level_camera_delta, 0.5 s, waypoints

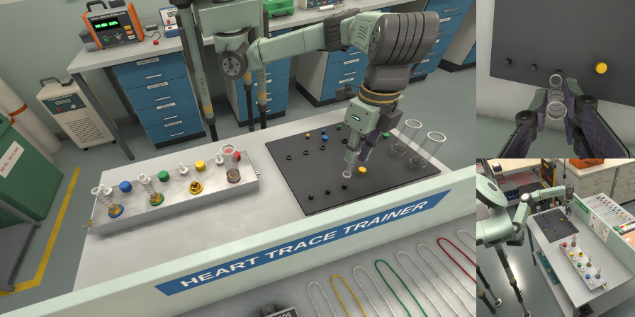R 230 379 356, 0 100 0, 88 0 47, 17. Base. Camera 521, -8 71 70, 99 11 0

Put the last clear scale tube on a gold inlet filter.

R328419502500500500496 B500500500
